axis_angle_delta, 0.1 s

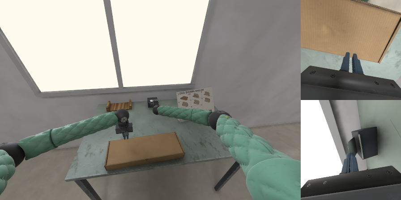R 1116 -186 985, 98 -3 -21, -21 1 -98, 0. L 685 91 985, 0 0 -100, -3 100 0, 10. Base. Camera 157 -12 1649, 82 -12 -55, -14 -99 0

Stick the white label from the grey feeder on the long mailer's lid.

right position: -4.1 0.7 1.8; rotation: -0.18 -0.11 -0.98 0.1; gripper: 0.0
left position: 0.0 0.0 0.0; gripper: 1.0
base: 0.0 0.0 0.0
